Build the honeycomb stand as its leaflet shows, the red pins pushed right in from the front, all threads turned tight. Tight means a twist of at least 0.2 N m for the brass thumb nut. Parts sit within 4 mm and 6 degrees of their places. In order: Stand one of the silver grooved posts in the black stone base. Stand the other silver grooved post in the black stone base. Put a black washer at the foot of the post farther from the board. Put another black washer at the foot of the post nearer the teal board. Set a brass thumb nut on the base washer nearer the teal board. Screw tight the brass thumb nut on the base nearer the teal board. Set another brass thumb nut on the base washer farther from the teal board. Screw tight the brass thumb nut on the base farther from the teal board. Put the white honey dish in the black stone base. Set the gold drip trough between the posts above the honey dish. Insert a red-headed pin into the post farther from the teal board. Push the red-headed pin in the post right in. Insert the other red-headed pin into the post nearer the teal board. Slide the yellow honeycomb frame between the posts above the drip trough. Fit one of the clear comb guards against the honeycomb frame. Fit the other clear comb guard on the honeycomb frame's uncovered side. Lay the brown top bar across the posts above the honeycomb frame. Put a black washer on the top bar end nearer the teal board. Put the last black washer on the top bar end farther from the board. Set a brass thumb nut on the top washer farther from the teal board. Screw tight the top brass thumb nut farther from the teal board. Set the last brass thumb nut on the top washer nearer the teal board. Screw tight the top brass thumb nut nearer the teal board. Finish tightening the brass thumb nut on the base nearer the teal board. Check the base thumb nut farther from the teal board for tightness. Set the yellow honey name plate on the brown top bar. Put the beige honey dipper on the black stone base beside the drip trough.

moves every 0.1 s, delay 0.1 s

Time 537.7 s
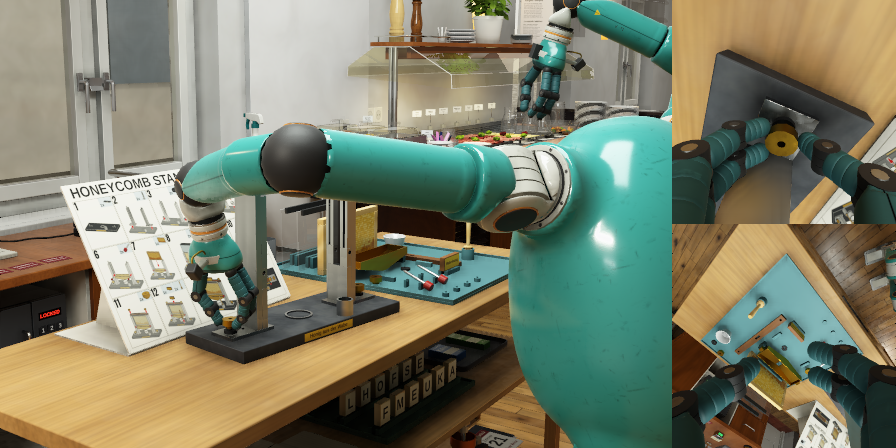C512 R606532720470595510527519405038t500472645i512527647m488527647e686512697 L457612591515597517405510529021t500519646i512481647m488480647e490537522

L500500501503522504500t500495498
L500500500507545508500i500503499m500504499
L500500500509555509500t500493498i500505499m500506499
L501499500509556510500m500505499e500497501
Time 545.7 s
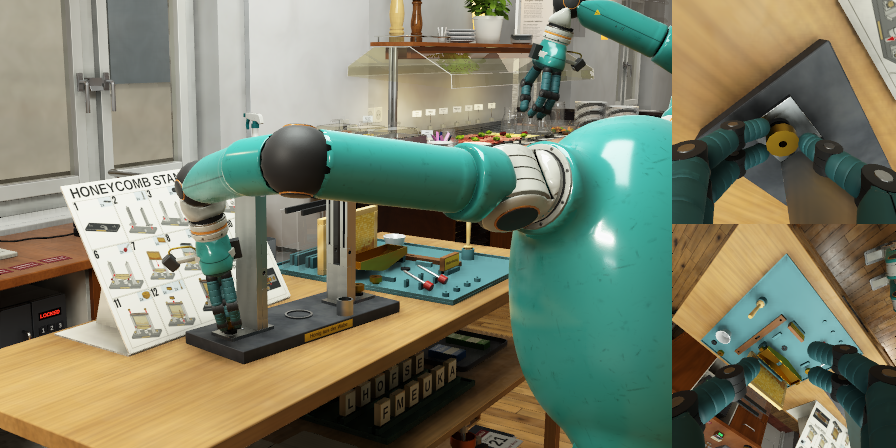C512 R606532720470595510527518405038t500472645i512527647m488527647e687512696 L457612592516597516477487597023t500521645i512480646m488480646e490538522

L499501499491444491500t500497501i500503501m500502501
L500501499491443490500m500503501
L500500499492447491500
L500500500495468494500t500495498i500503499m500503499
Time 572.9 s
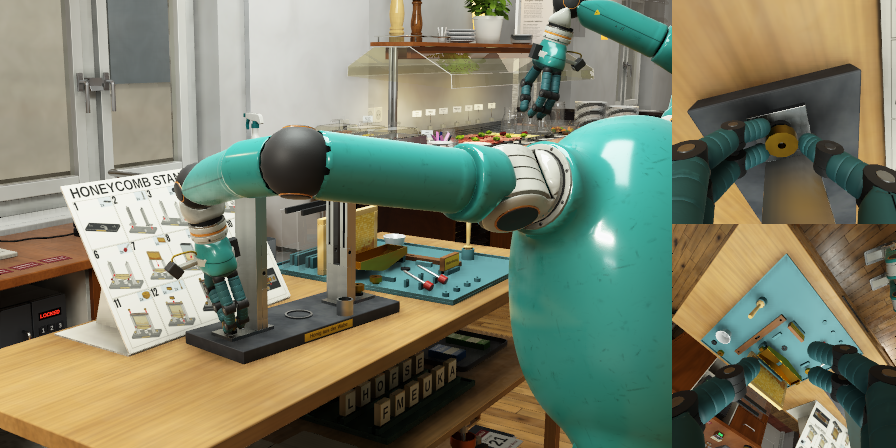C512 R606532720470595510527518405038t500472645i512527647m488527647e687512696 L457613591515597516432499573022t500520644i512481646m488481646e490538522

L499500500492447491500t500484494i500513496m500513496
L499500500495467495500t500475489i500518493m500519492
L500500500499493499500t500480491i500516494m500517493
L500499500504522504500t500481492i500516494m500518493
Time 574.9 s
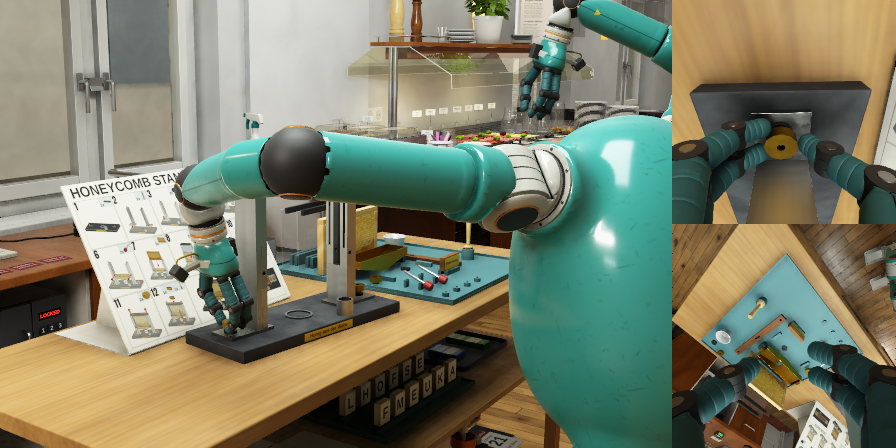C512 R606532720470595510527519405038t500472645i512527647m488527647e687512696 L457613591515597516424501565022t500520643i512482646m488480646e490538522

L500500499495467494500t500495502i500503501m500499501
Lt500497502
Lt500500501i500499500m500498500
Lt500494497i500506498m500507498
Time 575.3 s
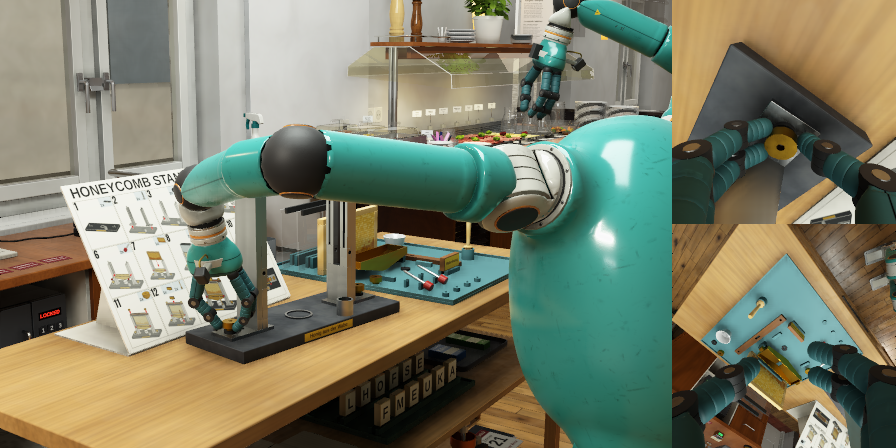C512 R606532720470595510527519405038t500472645i512527647m488527647e687512696 L457613591516597517403512520022t500519646i512482647m488479647e490538521

Lt500485493i500513495m500515495
L500500501501504501500t500478489i500519492m500520493
L500500501504524504500t500482491i500515494m500516494
L500499501507545508500t500483493i500513495m500515495e500497501
L500499501508554510500m500513495
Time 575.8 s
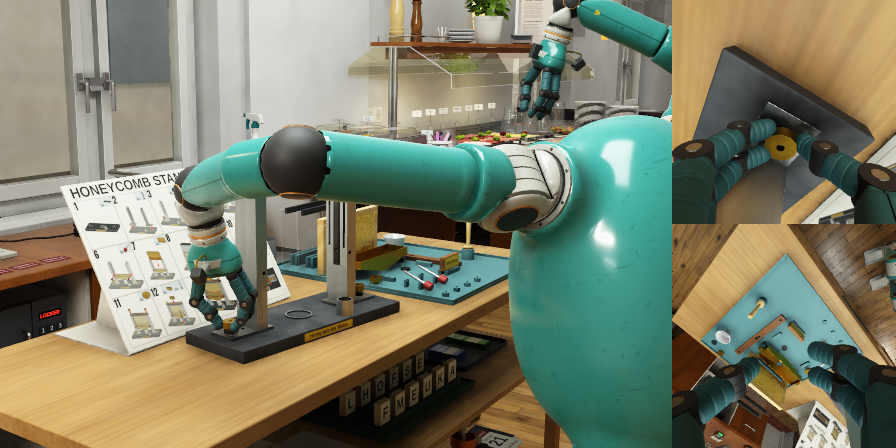C512 R606532720470595510527519405038t500472645i512527647m488527647e687512696 L457613591516597517410507544015t500517644i512485645m488483646e490538522

L499499501509556510500t500481492i500515494m500515495
L499500500509557510500t500479490i500518493m500516494
L499500500509554510500t500476488i500521491m500517493
L498501500506534506500
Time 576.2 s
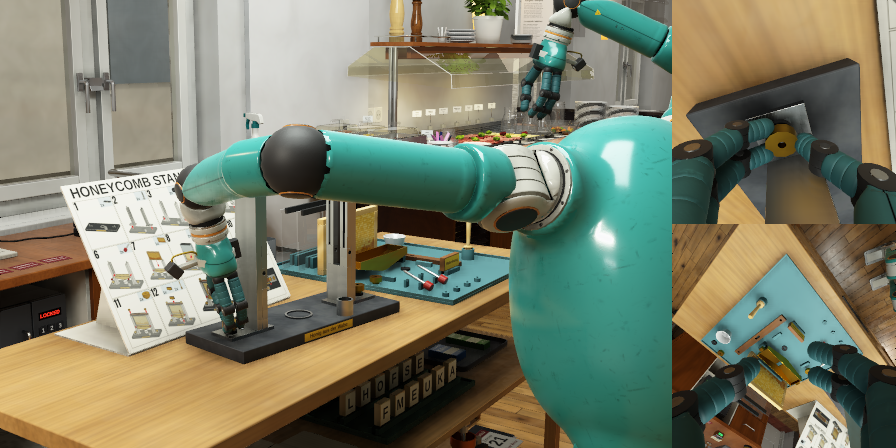C512 R606532720470595510527519405038t500472645i512527647m488527647e687512696 L458613592516597516473489596016t500517645i512484646m488485646e490538522

Lt500475487m500515494
L497501500501503501500
hold
hold
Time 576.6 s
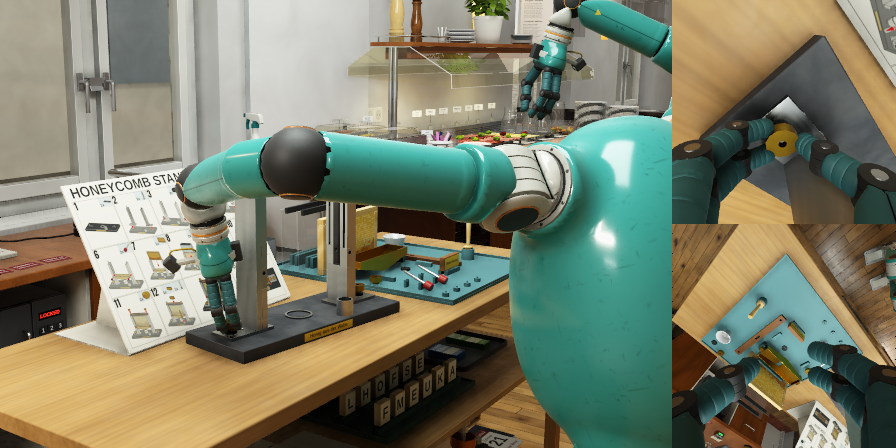C512 R606532720470595510527519405038t500472645i512527647m488527647e687512696 L458613592516597516492485599016t500517645i512484646m488486645e490538522

Lt500481491i500517494m500511496
Lt500493498i500506499m500504499
Lt500501500i500499500m500499500
Lt500502500i500498500m500498500
L497501500t500503500i500497500m500497500
Li500497500m500498500
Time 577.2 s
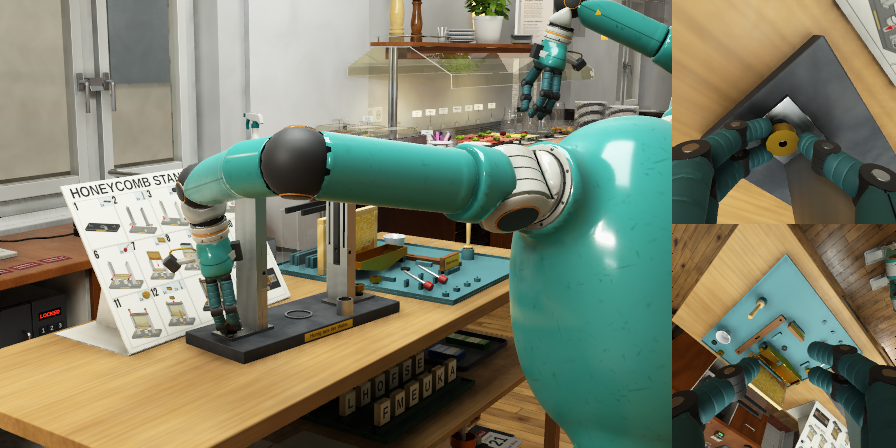C512 R606532720470595510527519405038t500472645i512527647m488527647e687512696 L457613592515597516493485599021t500520645i512482646m488482646e490538522

Lt500502500
Lt500501499
Lm500500499
hold
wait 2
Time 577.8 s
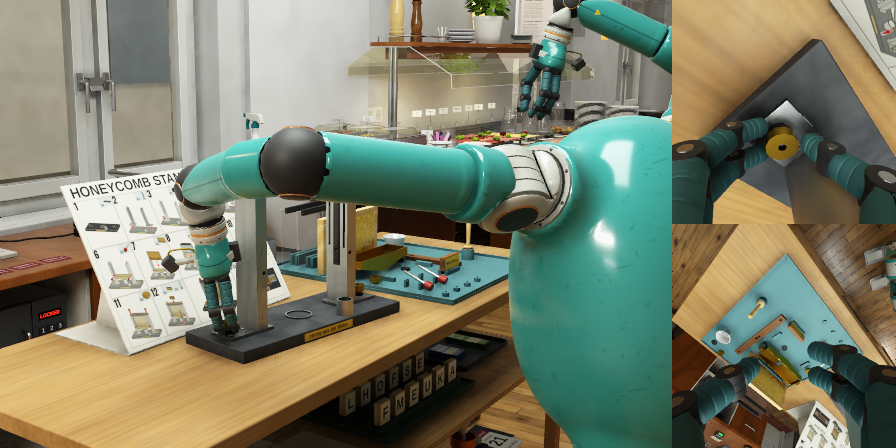C512 R606532720470595510527519405038t500472645i512527647m488527647e687512696 L457613592515597516493484599026t500522644i512479646m488480645e490538522

L499488498
L496476497
L490468505t500500501i500499500m500499501
L484466516t500501501m500498501
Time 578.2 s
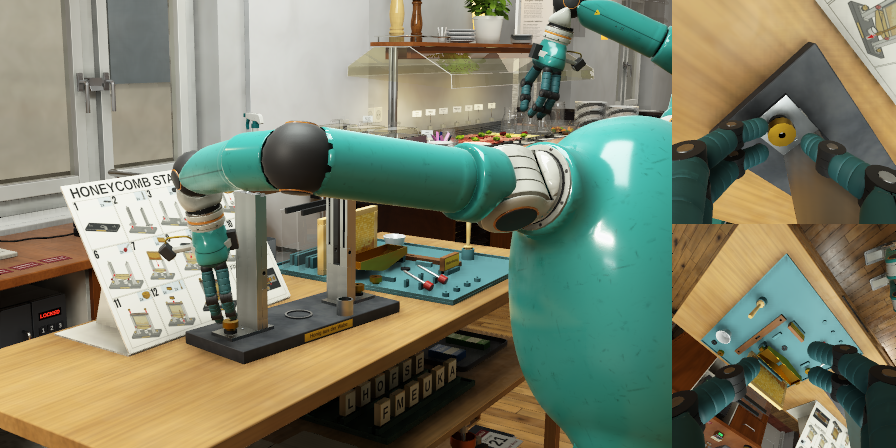C512 R606532719470595510527519405038t500472645i512527647m488527647e687512696 L455604592515597517493484599026t500522644i512479646m488480645e490537522

L480468529i500498500m500498501
L479472539m500498500
L487472543t500501500m500498500
L498471544
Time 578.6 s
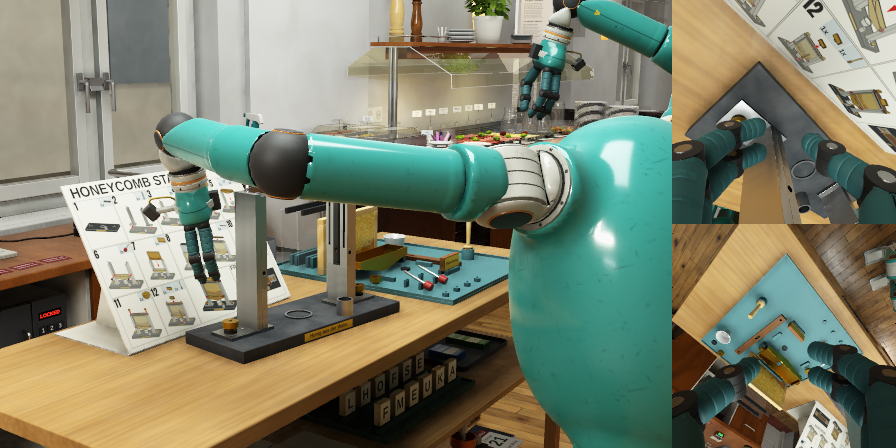C512 R606532720470595510527518405038t500472645i512527647m488527647e686512697 L447591608516597516493484599028t500523645i512477646m488478646e484540539

L512471542e496493534
L522472540e498490528
L525473537e500491524
L525478534
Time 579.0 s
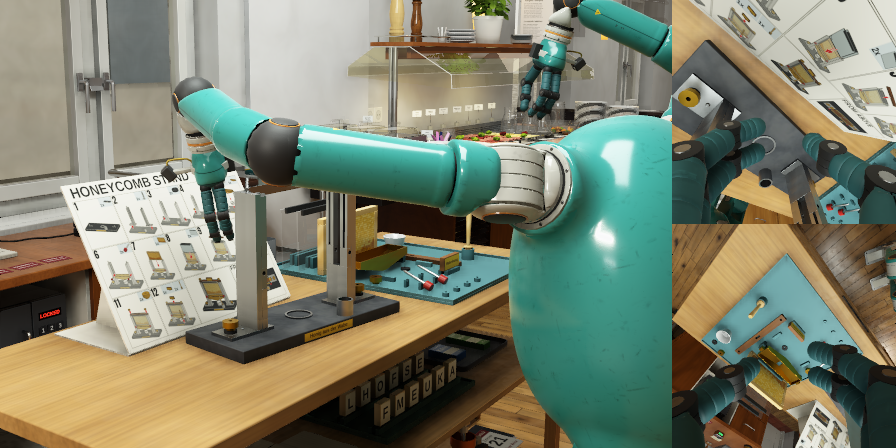C512 R606532720470595510527518405038t500472645i512527647m488527647e686512697 L455578625515598516493485599030t500524645i512477646m488477646e482537553

L520480526
L514488517
L506494509
hold
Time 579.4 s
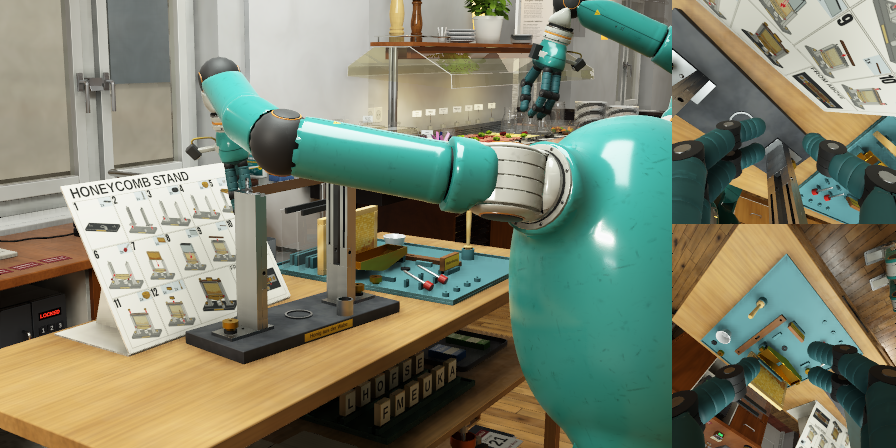C512 R606532720470595510527518405038t500472645i512527647m488527647e687512696 L461572634515598516493485599030t500524645i512477646m488477646e483535558

L500501500
hold
B500499500
B501496498
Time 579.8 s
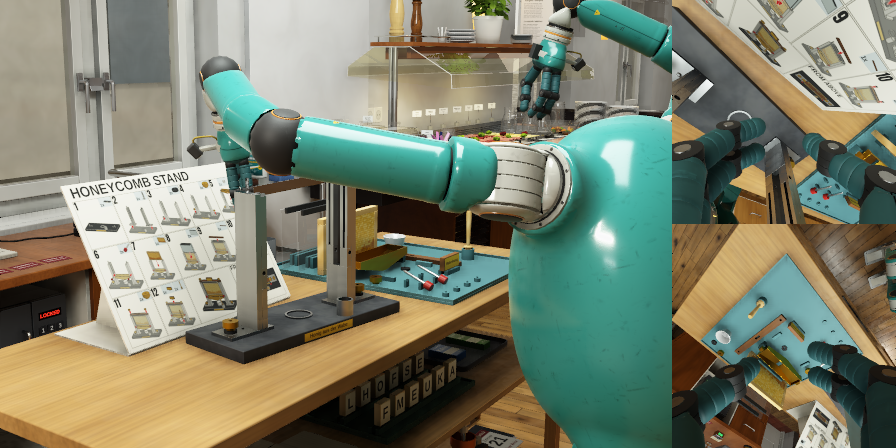C512 R606532720470595510527519405038t500472645i512527647m488527647e687512696 L461572634515597516493484599030t500524645i512477646m488477646e483535559

L500500500 B504490495
B506484491
B508477488
B509472486
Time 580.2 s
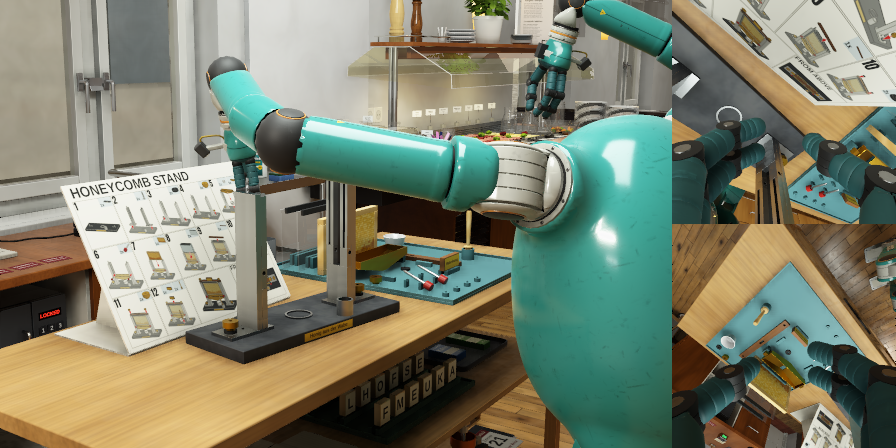C512 R611532724470595511525519405038t500472645i512527647m488527647e690512699 L464572642516597516495484599030t500524645i512477646m488477646e484535564

B510469484
B511467483
B511467482
B511468483
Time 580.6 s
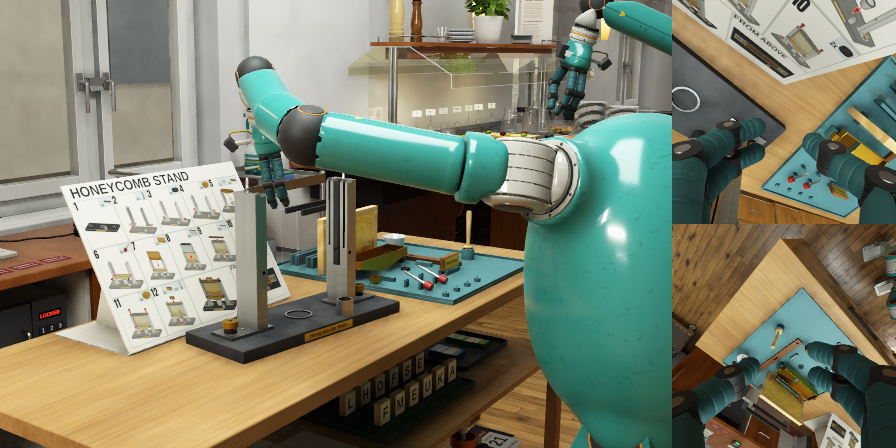C512 R628532739471595512520519404038t500472645i512527647m488527647e707512709 L477572664516597515501485599030t500524645i512477646m488477646e493535588

B510470484
B509474486
B507480489
B505486493
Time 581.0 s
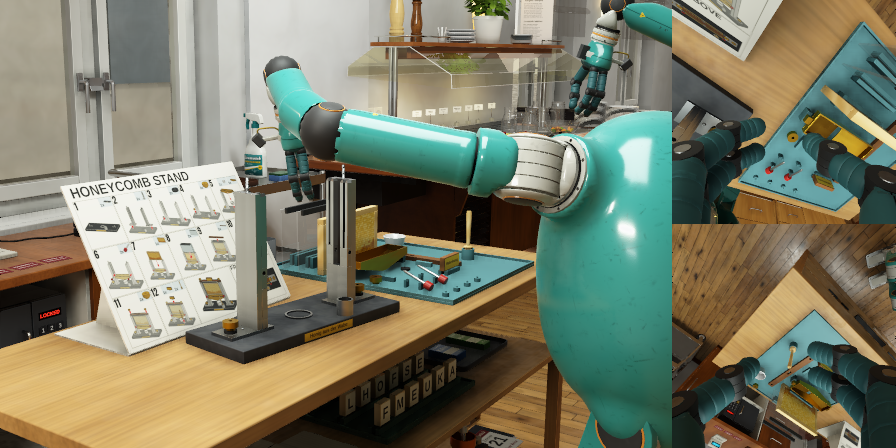C512 R640532748471595513516518403038t500472645i512527647m488527647e716512715 L486572680517598514505485599030t500524645i512477646m488477646e498535601

B503492496
B501496498
B503494496
B506488493
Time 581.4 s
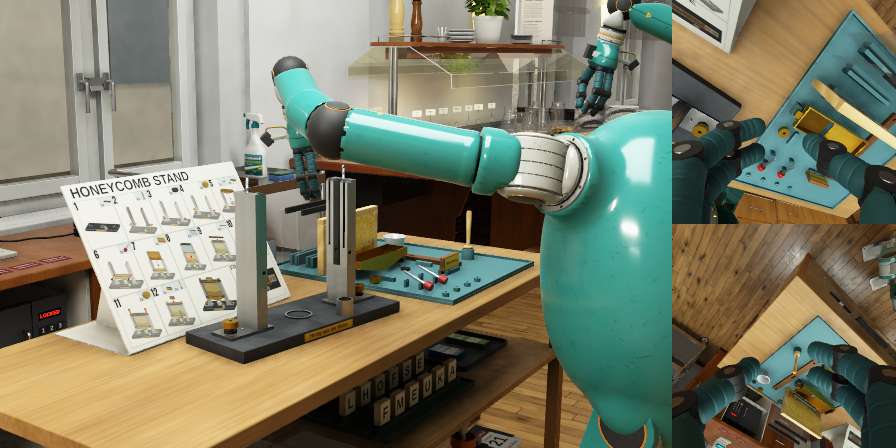C512 R644532750471595514515518403038t500472645i512527647m488527647e721512717 L489572684517597514506485599030t500524645i512477646m488477646e501535607

B510481489
B512474486
B514470484
B516467482
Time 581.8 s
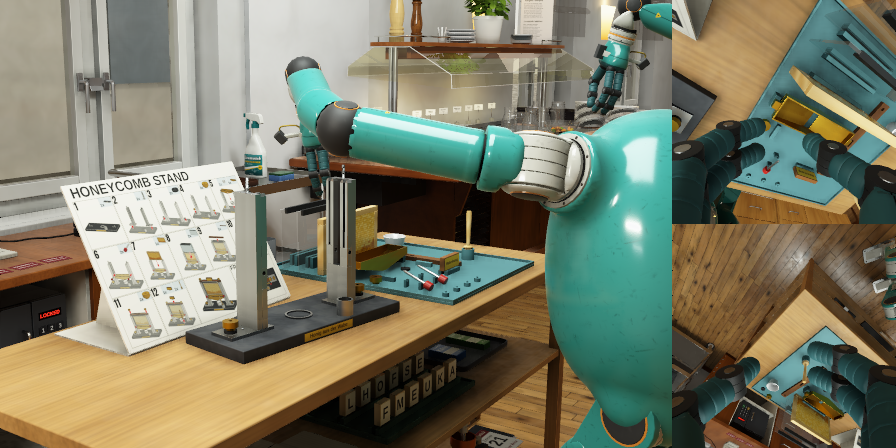C512 R656532760472595515510518402038t500472645i512527647m488527647e731512724 L498572701518597514510484598030t500524645i512477646m488477646e507535623

B516466481
B516467482
B515470483
B513474485
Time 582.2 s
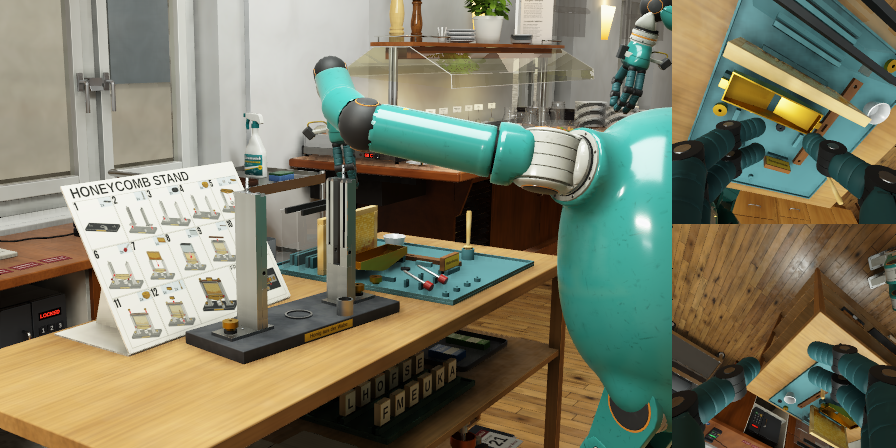C512 R673532773473595516505518402038t500472645i512527647m488527647e746512732 L512572722518598512516485598030t500524645i512477646m488477646e516535644

B510478487
B507484491
B504491495
hold
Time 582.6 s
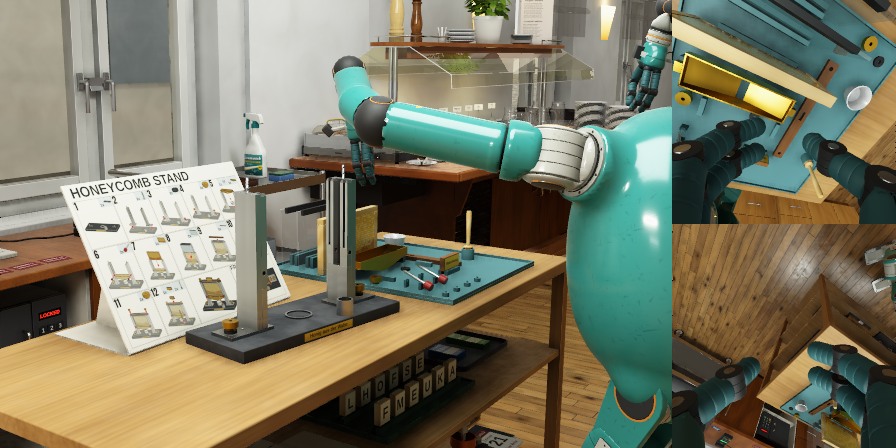C512 R682532779473595517502518402038t500472645i512527647m488527647e754512735 L520572733519598512519485597030t500524645i512477646m488477646e521535654

hold
hold
hold
hold
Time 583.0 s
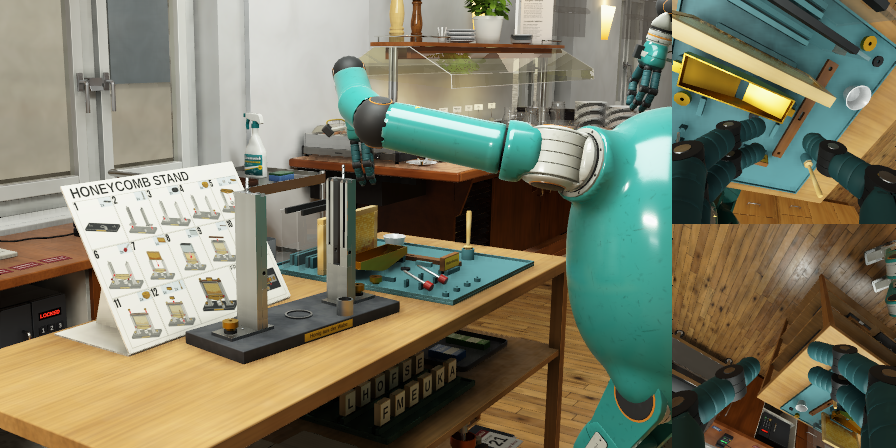C512 R681532778473595517502519402038t500472645i512527647m488527647e753512735 L519572732519597512518484597030t500524645i512477646m488477646e521535654

hold
hold
hold
hold
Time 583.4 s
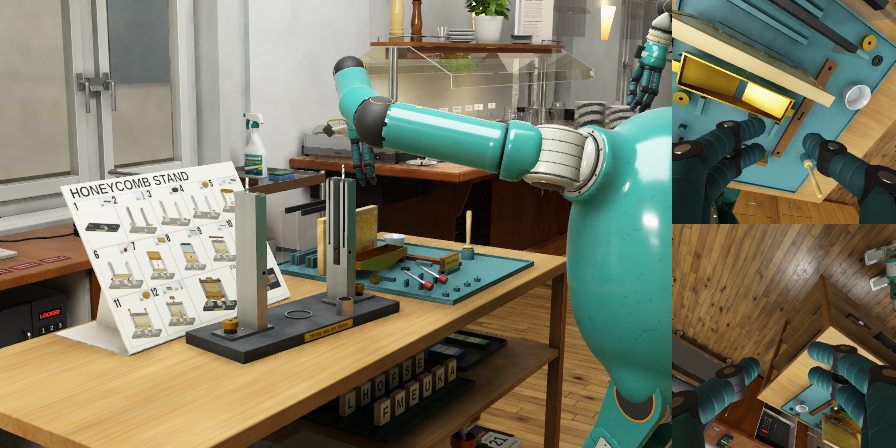C512 R681532778473595517502519402038t500472645i512527647m488527647e753512735 L519572732519597512519484597030t500524645i512477646m488477646e521535654

hold
L503505507499490500500t500508500i500493500m500493500
L507510515498478499500t500516500i500484500m500484500
L510514522497470499500t500518500i500482500m500482500
L512515527496464498500
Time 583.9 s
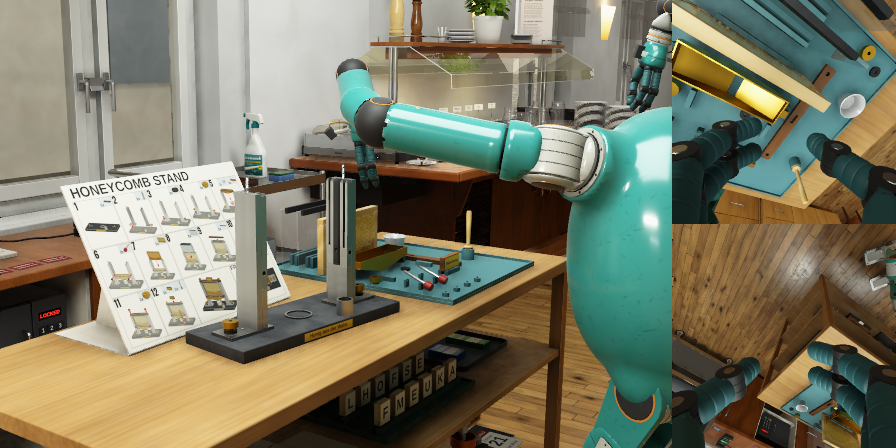C512 R681532778473595517502519402038t500472645i512527647m488527647e753512735 L521575737517598514497486599048t500534645i512468647m488468646e522537658

L513517529496460498500m500493500
L513517529497460498500
L513517529498460498500
L513517529498460498500
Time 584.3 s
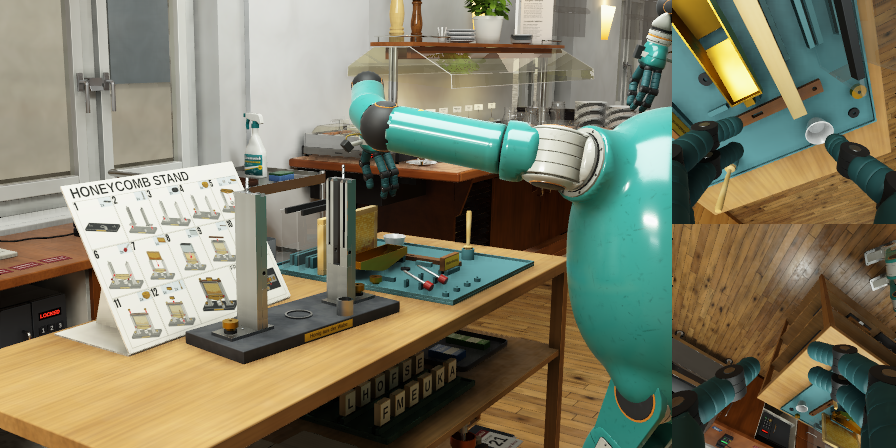C512 R681532778473595517502519402038t500472645i512527647m488527647e753512735 L526582748511598516448492585067t500543645i512459646m488459646e525538665

L513518529499460498500
L512517529500459497500
L512517529500459497500
L513517528501461497500
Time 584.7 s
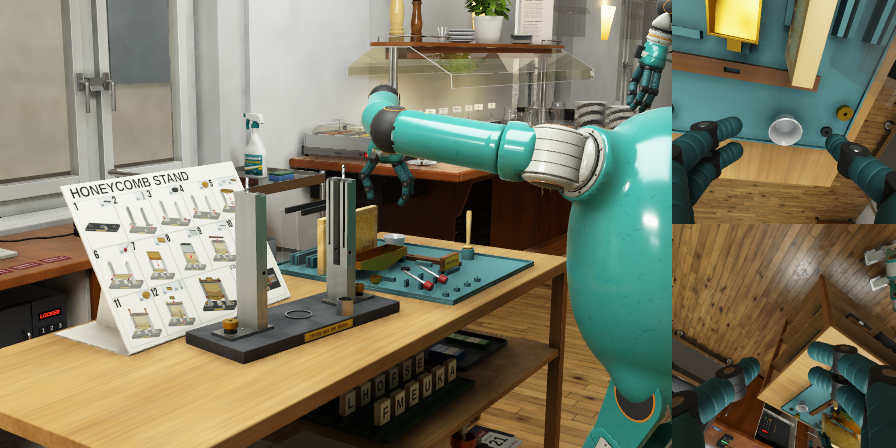C512 R681532778473595517502519402038t500472645i512527647m488527647e753512735 L531589761503598519408496539067t500543645i512459646m488458646e530541675

L513519526501463497500
L510520523501467497500
L506520515501480498500
L502518505500493500500
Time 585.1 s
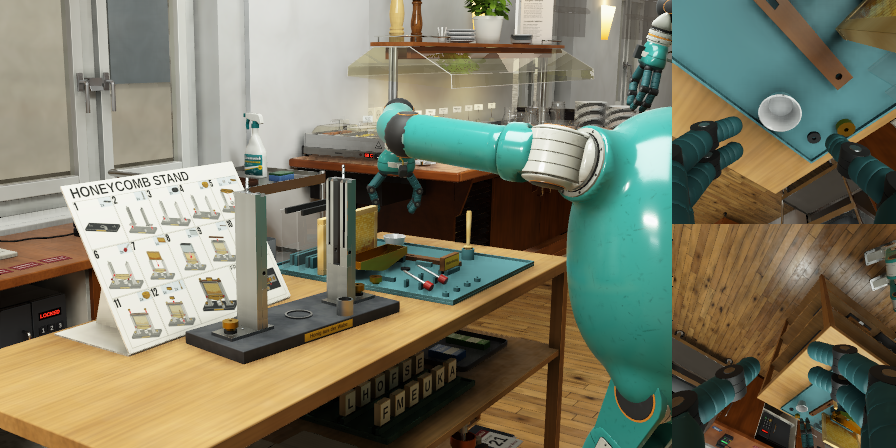C512 R681532778473595517502519402038t500472645i512527647m488527647e753512735 L537598773497598520401500485067t500543645i512459646m488458646e538544686

L500511500
L499503499500500500500
L500500500
hold
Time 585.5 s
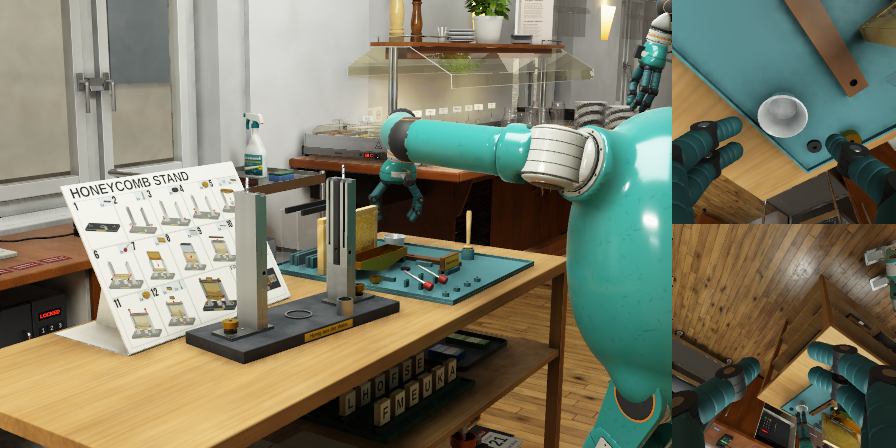C512 R681532778473595517502519402038t500472645i512527647m488527647e753512735 L537603774495598520402500479067t500543645i512458646m488458646e539547687

L500502500
L499509502
L499517505501500500500
L500522505
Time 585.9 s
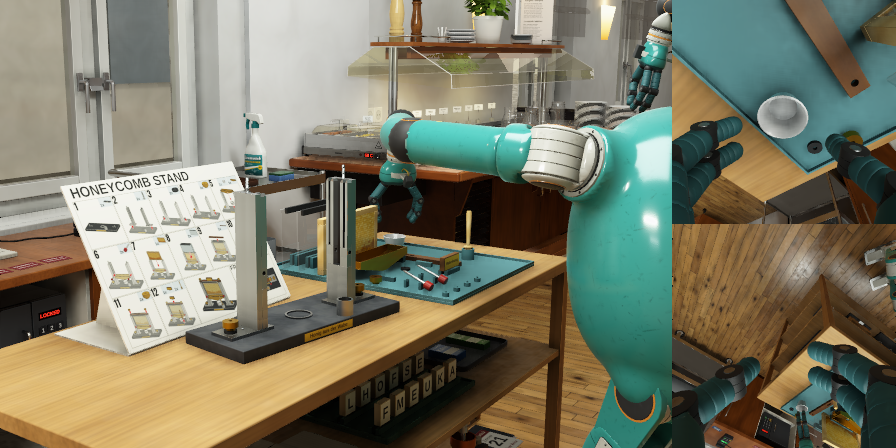C512 R681532778473595517502519402038t500472645i512527647m488527647e753512735 L537605775496598520402500479067t500543645i512459646m488458646e540549688

L500523504
L500521503
L500517501
L500509500
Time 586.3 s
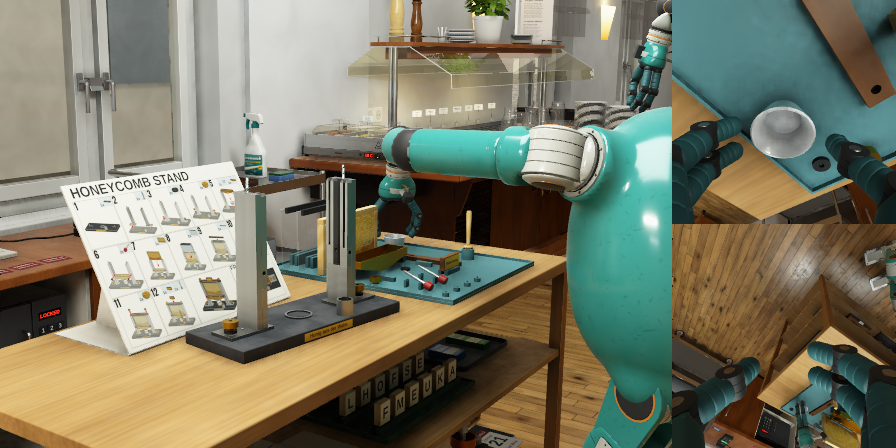C512 R681532778473595517502518402038t500472645i512527647m488527647e753512735 L537615776496598521402500479067t500543645i512458646m488458646e541553689

hold
L500500500
hold
Lt500496500i500504500m500504500
Lt500488500i500512500m500512500
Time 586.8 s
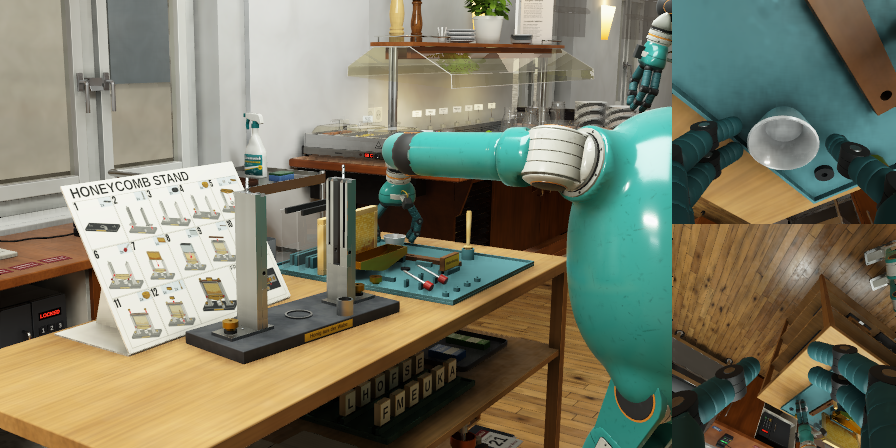C512 R681532778473595517502519402038t500472645i512527647m488527647e753512735 L537616776496598521402500479066t500542645i512459646m488459646e541554689

Lt500488500i500512500
Lt500488500i500512500m500512500
Lt500498500i500501500m500501500
Lt500495499i500503499m500504499
Lt500490497i500507498m500507498
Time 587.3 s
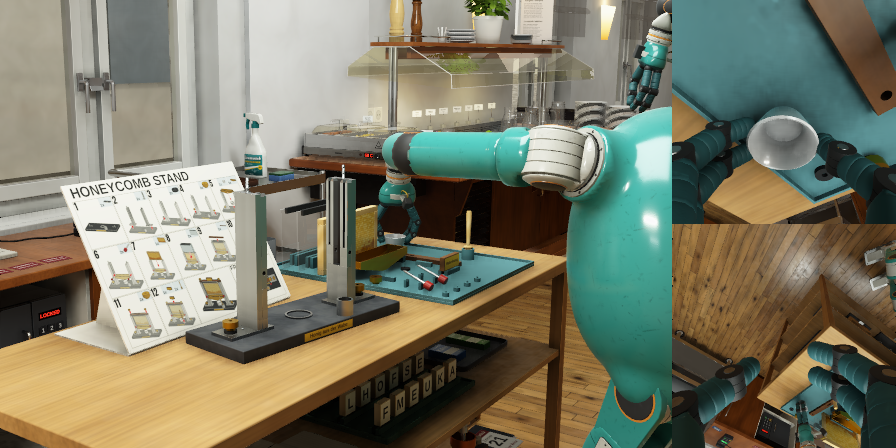C512 R681532778473595517502519402038t500472645i512527647m488527647e753512735 L537616776496598521402500479047t500532646i512469647m488469647e541554689

Lt500487497i500510498m500510498
hold
Lt500487497i500511498m500511498
hold
hold
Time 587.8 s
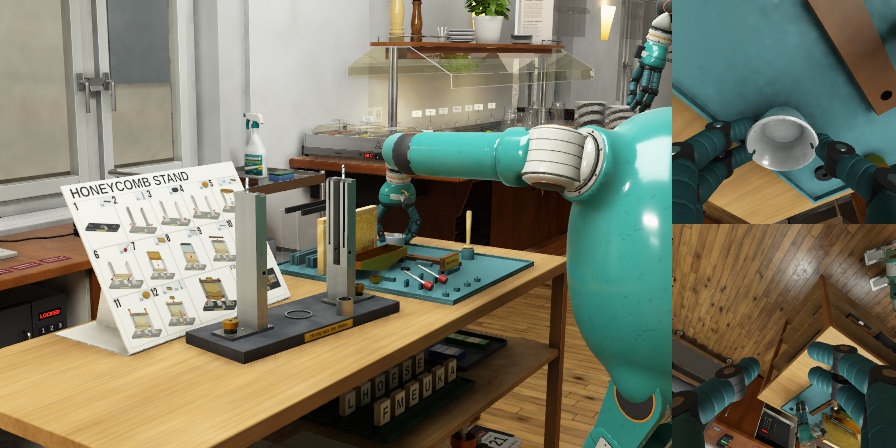C512 R681532778473595517502519402038t500472645i512527647m488527647e753512735 L537616776496598521402500479043t500530645i512470646m488470646e541554689

hold
L500488500
L500475500500501500500
L500461500499505500500
L501453499499509500500
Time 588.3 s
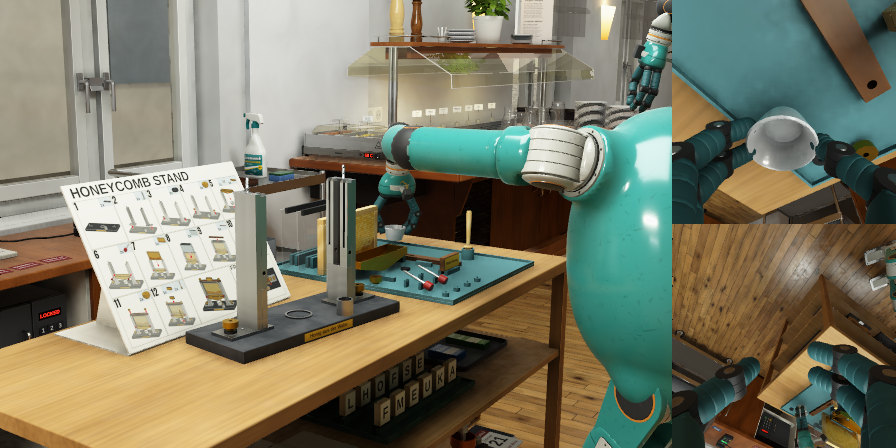C512 R681532778473595517502519402038t500472645i512527647m488527647e753512735 L537606776496598520402500482043t500530645i512470646m488470646e541549689

L500447499499511500500
L496448496498512501500
L489455486498514501500
L480464474499515500500
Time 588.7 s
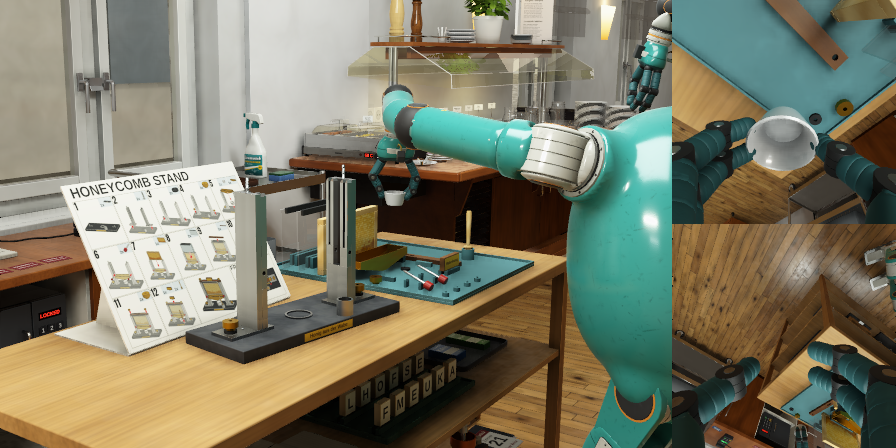C512 R681532778473595517502519402038t500472645i512527647m488527647e753512735 L536586775499598519400499498043t500530645i512470646m488470646e542540690

L473479465499514500500
L468492459499513500500
L467499457499512500500
L467500458499511500500
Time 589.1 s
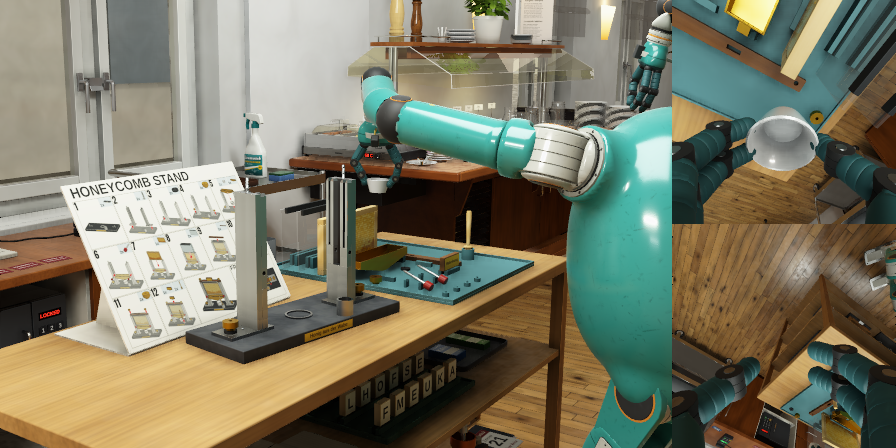C512 R681532778473595517502518402038t500472645i512527647m488527647e753512735 L523579758502598518402499519043t500530645i512470646m488470646e532536677

L467500458499511500500
L467500458499512500500
L467500458499512500500
L468500458499512500500
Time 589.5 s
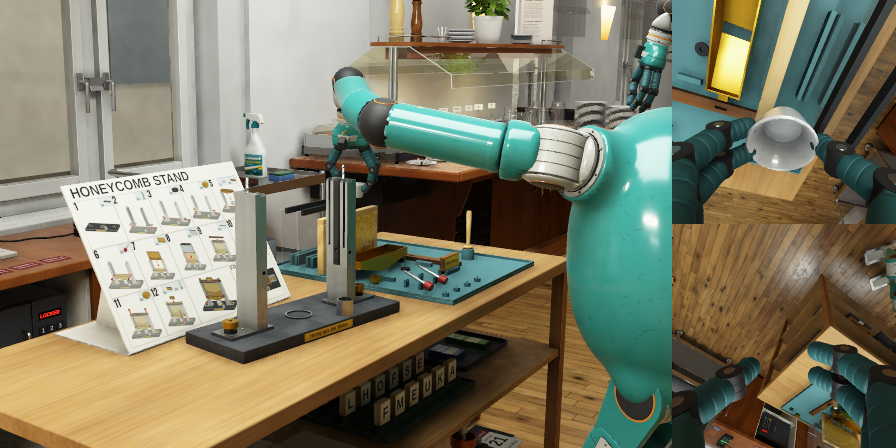C512 R681532778473595517502518402038t500472645i512527647m488527647e753512735 L507579737506599515407499538043t500530645i512470646m488470646e522536657

L467500458499511500500
L467500458499511500500
L467500457499512500500
L468500458499512500500
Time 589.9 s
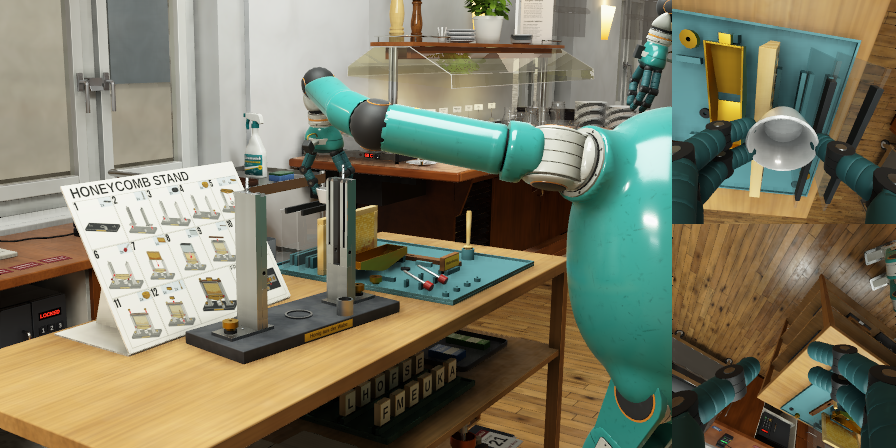C512 R681532778473595517502518402038t500472645i512527647m488527647e753512735 L493579718508599513416500554043t500530645i512470646m488470646e519536644

L468500458500512500500
L469501457500512500500
L473503454500512500500
L480506452500512500500
